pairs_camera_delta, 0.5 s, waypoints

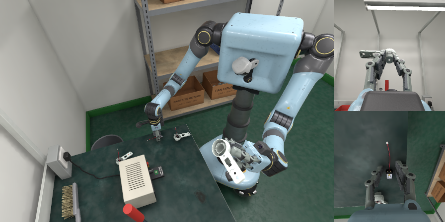R -55 155 1177, 8 71 70, -21 -68 71, 34. L 138 90 459, -77 -28 -58, -30 -64 71, 19. Camera 942, -8 -71 -70

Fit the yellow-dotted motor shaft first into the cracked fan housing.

R: position x=+0 y=+1 z=+0 grip=-24 | L: position x=+0 y=+0 z=+0 grip=-9
